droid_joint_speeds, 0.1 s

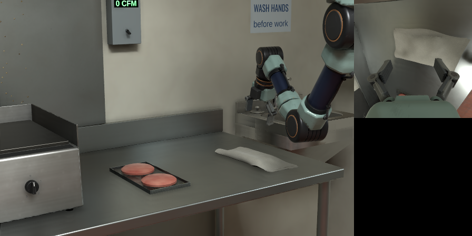R joints 18 30 102 -1 -110 69, 518 -176 153, 35 -14 -93, -94 -6 -34, 96. Torso joints 341. Base. Camera -846 1092 521, 81 -55 -20, -56 -83 -1

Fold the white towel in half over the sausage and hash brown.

[0.02, 0.13, -0.15, 0.05, 0.01, 0.29, 0.00, 0.000, 0.000, 0.000, 0.00]
